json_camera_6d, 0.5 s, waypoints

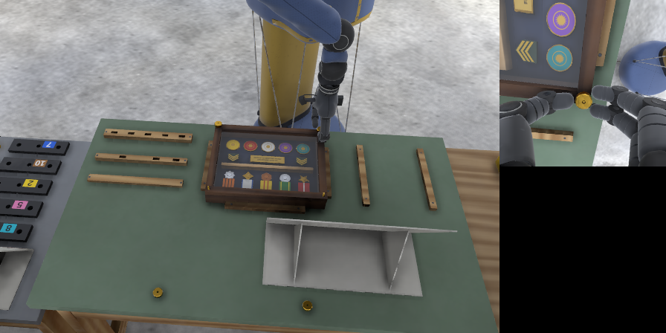R 232 -116 1428, -1 62 78, 1 -78 62, 24, tips 0 -24 158, 15 22 160, -15 22 160. Base. Camera 1094, 1 -63 -78
{"arm": {"position": [0.232, -0.116, 1.428], "rotation": [-1.000, -0.013, -0.002, 0.009, -0.782, 0.623], "gripper": 0.024, "thumb": [0.000, -0.024, 0.158], "index": [0.015, 0.022, 0.160], "middle": [-0.015, 0.022, 0.160]}, "base": [0.000, 0.000, 0.000]}

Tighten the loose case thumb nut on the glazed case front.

{"arm": {"position": [0.233, -0.116, 1.428], "rotation": [-0.602, 0.621, -0.502, -0.798, -0.474, 0.371], "gripper": 0.024, "thumb": [0.000, -0.024, 0.158], "index": [0.015, 0.022, 0.160], "middle": [-0.015, 0.021, 0.160]}, "base": [0.000, 0.000, 0.000]}
